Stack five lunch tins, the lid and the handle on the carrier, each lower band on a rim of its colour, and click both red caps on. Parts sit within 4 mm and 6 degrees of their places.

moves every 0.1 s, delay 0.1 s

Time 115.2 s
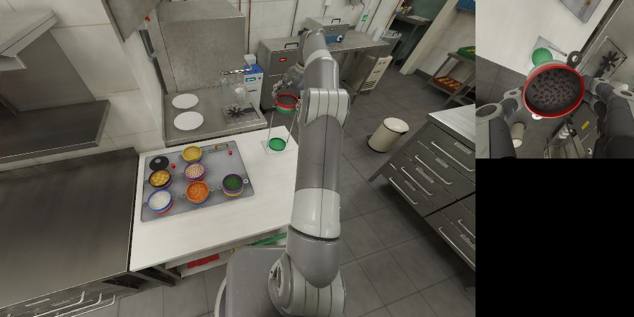C550 R564628452492597521432479570104t500435676i530556678m500562678r470598675e551563340

R501516498
R500509499
R500503499
R500501499
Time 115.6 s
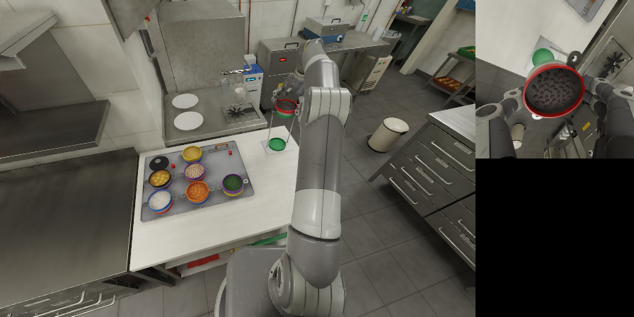C550 R564634452492597521432479570104t500435676i530556678m500562678r470598675e551562340

hold
R500499500
hold
hold
R500502499
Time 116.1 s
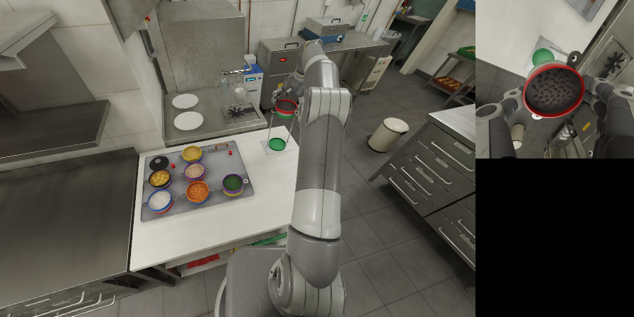C550 R564634452492597521432479570104t500435676i530556678m500562678r470598675e551563340

R500505499
R500506500
R500507500
R500506499
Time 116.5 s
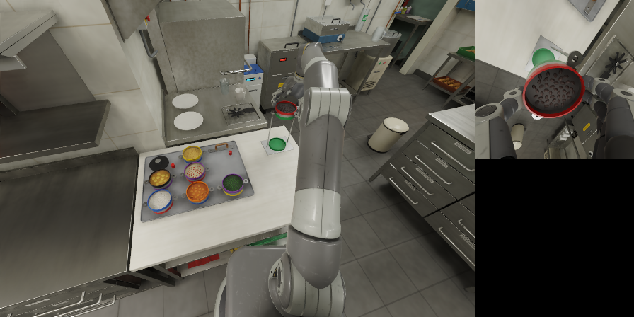C550 R564638452492597521432479570104t500435676i530556678m500562678r470598675e551563340

R500504499
R500502500
hold
hold
